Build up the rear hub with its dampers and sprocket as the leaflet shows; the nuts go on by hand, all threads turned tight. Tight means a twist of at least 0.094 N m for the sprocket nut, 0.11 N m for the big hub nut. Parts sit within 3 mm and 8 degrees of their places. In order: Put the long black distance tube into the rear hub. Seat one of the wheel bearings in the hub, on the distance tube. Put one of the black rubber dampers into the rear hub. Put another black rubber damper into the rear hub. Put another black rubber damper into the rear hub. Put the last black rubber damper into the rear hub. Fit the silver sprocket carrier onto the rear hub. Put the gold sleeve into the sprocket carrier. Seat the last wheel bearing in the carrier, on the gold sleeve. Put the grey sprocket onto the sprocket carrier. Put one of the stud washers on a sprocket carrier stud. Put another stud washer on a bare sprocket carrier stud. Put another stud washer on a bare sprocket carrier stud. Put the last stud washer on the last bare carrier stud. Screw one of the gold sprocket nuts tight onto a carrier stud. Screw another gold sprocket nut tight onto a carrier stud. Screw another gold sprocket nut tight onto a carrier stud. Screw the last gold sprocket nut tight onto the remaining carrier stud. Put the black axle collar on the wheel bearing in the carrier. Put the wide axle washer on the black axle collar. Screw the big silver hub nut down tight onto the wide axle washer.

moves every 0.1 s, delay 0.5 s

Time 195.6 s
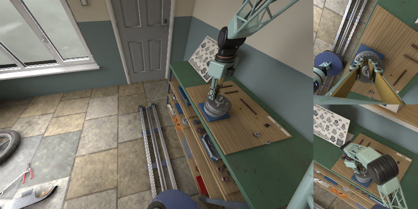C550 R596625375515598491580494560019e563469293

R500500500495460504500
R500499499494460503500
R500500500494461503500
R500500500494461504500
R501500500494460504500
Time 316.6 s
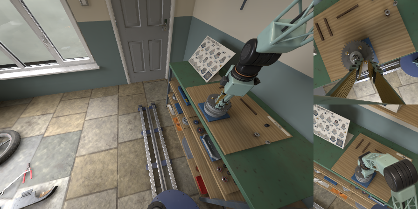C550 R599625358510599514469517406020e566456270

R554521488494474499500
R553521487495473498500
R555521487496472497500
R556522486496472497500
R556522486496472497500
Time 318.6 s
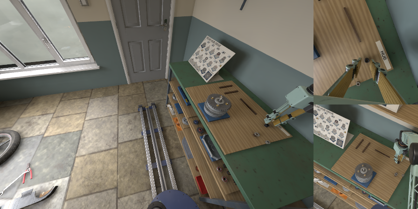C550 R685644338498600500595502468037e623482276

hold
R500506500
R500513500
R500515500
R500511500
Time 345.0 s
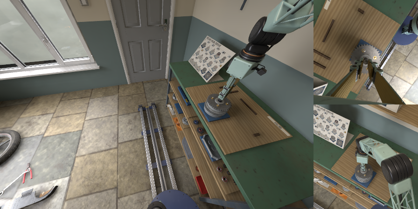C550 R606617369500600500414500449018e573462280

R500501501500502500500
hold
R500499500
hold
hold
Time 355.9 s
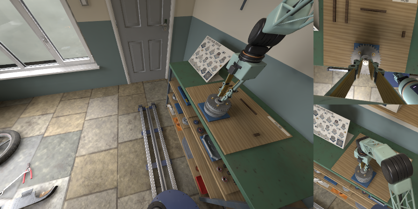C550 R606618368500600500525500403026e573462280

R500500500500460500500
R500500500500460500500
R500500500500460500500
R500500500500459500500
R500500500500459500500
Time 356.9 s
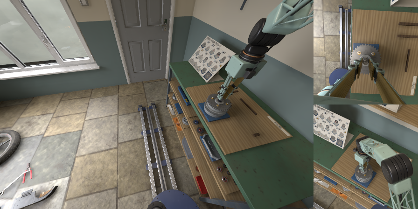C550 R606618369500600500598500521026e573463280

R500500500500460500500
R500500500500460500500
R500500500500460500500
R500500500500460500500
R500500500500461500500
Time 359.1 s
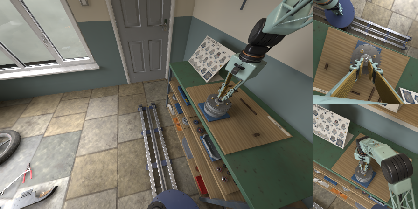C550 R606618368500600500459500591019e573462280

R500500501500541500500
R500500501500540500500
R500500501500540500500
R500500501500540500500
R500500501500540500500
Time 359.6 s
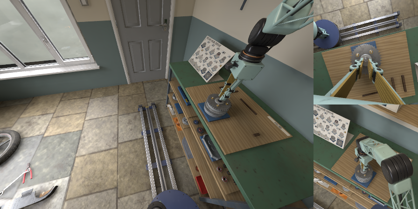C550 R606618368500600500524500597019e573463280

R500500501501540500500
R500500501501541500500
R500500501500540500500
R500500501500540500500
R501500501500540500500
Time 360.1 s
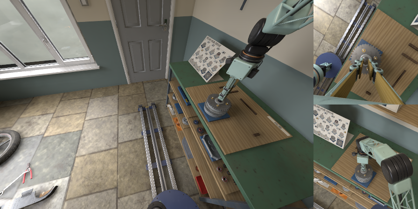C550 R606618368500600499584500554019e573463280

R501500501500541500500
R501500501500540500500
R501500501501540499500
R501500501501540499500
R501500501500540500500
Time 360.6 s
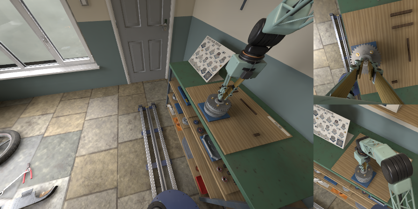C550 R606618368500600500598500481019e573463280

R501500501500540500500
R501500501500540500500
R501500501501541499500
R501500501501541500500
R501500500501540500500
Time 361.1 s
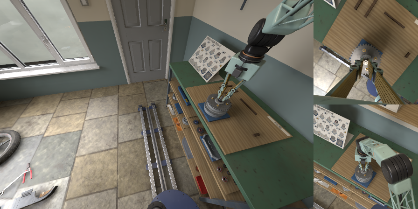C550 R606618368500600500558500418019e573463280

R501500500500540500500
R501500500500540499500
R501500500500540500500
R501500500500540500500
R501500500500541500500
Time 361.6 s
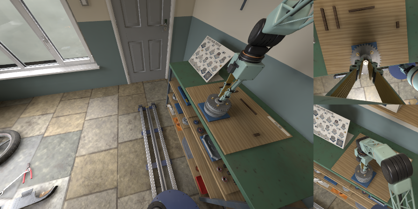C550 R606618368500600500485500401019e573463280

R501500500500541499500
R501500500500540499500
R501500500500539500500
R501500500500532500500
R501500500500523500507
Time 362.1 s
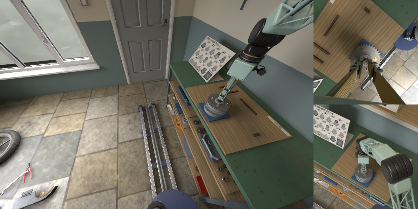C550 R606618368500600500422500438019e573463280

R500500500500512499500
hold
hold
hold
R500500500
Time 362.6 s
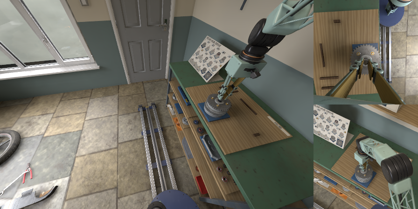C550 R606619368500600500400500501019e573463280

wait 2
R500500500500488500500
R500500500500476500500
R500500500500467500500
R500500500500462500500
R500500500500459500500
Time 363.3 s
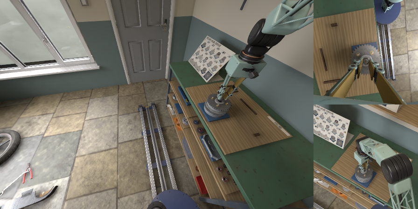C550 R606619368500600500400500508026e573463280

R500500500500459500500
R500500500500460501500
R500500500500460501500
R500500500500460500500
R500500500500460500500
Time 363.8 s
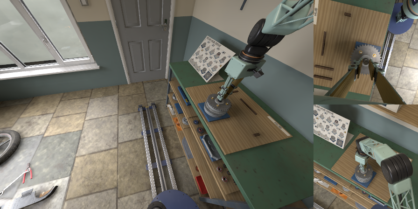C550 R606619368501600500407501463026e573463280

R500500500500460500500
R500500500500460500500
R500500500500459500500
R500500500500460500500
R500500500500460500500
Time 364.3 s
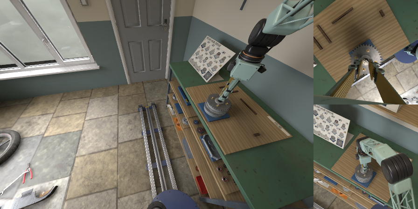C550 R606619369500600500458500409026e573463280

R500499500500460500500
R500500500500459500500
R500500500500459500500
R500500500500460500500
R500500500500460500500
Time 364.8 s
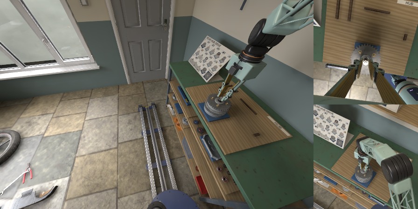C550 R606619368500600500533500406026e573463280

R500500500500460500500
R500500500500460500500
R500500500500460500500
R500500500500460500500
R500500500500460500500
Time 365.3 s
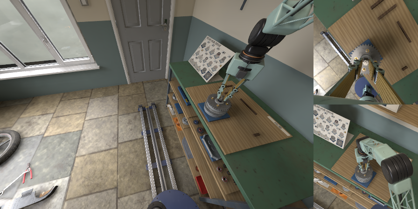C550 R606618368500600500589500454026e573463280

R500500500500460500500
R500500500500460500500
R500500500500459500500
R500500500500459500500
R500500500500460500500
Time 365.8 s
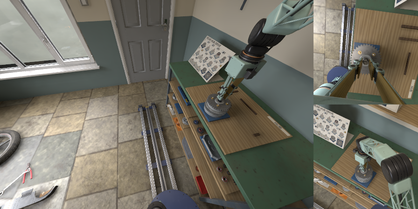C550 R606618368500600500596500528026e573463280

R500500500500460500500
R500500500500460500500
R500500500501460500500
R500500500501461500500
R500500500500468500500
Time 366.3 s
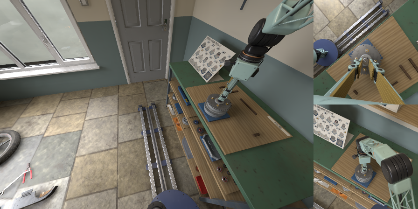C550 R606619368500600500550500587026e573463280

R500500500500477500491
R500500500500488500500
hold
hold
hold
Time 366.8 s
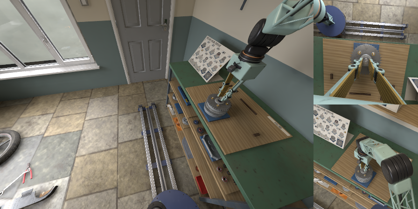C550 R606618369500600500477500597026e573463280

hold
hold
hold
R500500500500512500500
R500500500500525500500
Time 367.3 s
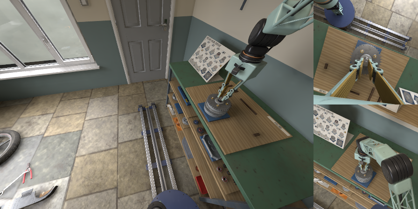C550 R606618368500600501456499590019e573462280

R500500500500534500500
R500500500500538500500
R500500500500540500500
R500500501500540500500
R500500501500540500500
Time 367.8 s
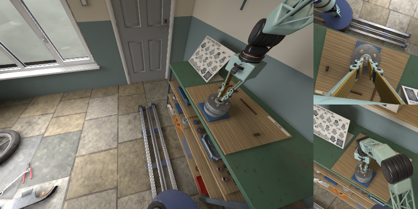C550 R606618368500600500468500595019e573462280

R500500501500541500500
R500500501500541500500
R500500501500540500500
R500500501501540500500
R500500501501540500500
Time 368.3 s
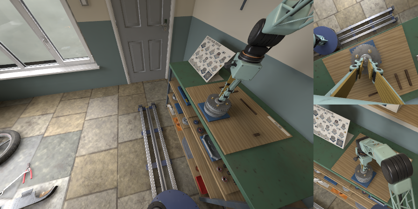C550 R606618368500600500538500592019e573463280

R500500501500540500500
R501500501500540500500
R501500501500540500500
R501500501501541500500
R501500501501541500500
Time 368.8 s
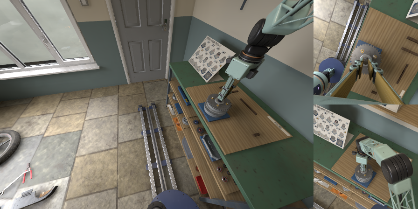C550 R606619368500600500592500540019e573463280

R501500501501540500500
R501500501500540500500
R501500501500541500500
R501500501500540500500
R501500501501540500500
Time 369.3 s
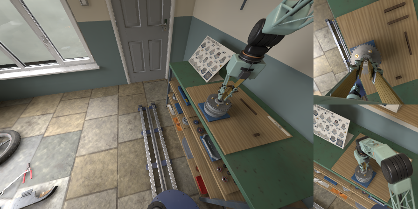C550 R606619368500600500594500466019e573463280

R501500501500540499500
R501500501500541499500
R501500501500540500500
R501500500501540500500
R501500500501540500500
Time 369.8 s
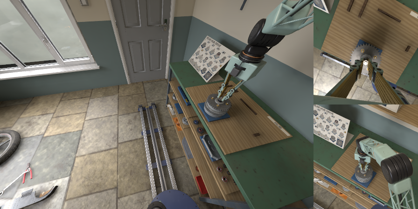C550 R606619368500600500545500411019e573463281

R501500500500541500500
R501500500500541500500
R501500500500540499500
R501500500500540499500
R501500500500540500500
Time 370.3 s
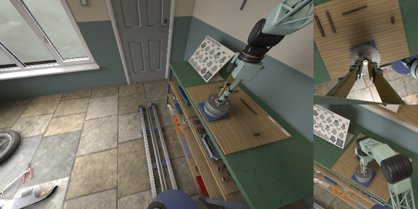C550 R606619368500600500471500404019e573463281

R501500500500541500500
R501500500500539500500
R501500500500532500500
R501500500500523499507
R500500500500512499500
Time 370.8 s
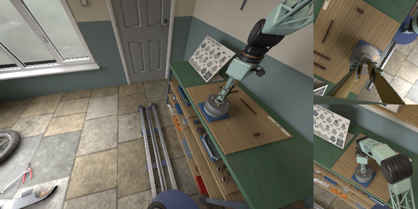C550 R606619368500600500413500451019e573463280

hold
hold
R500500500
hold
hold
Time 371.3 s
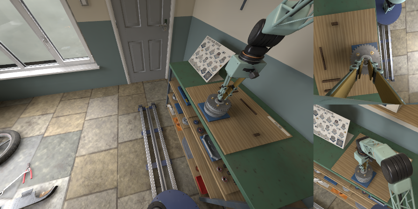C550 R606619368500600500400500507024e573463281

R500500500500488500500
R500500500500475500500
R500500500500466500500
R500500500500461500500
R500500500500460500500
R500500500500460500500
R500500500500460500500
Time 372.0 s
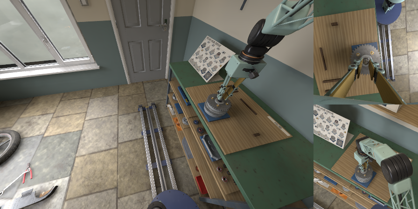C550 R606619368500600500400500501026e573463280

R500500500500460500500
R500500500500460500500
R500500500499460500500
R500500500499460500500
R500501500500460500500
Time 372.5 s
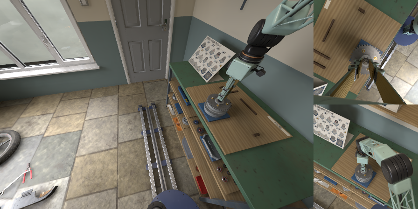C550 R606619369500600500423501436026e573463280

R500500500500460500500
R500500500500460500500
R500500500500460500500
R500500500500461500500
R500500500500460500500
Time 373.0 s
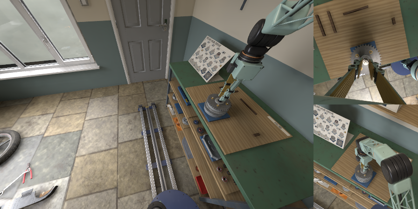C550 R606619368500600500488500401026e573463280

R500500500500460500500
R500500500500460500500
R500500500500460500500
R500500500500460500500
R500500500499460500500
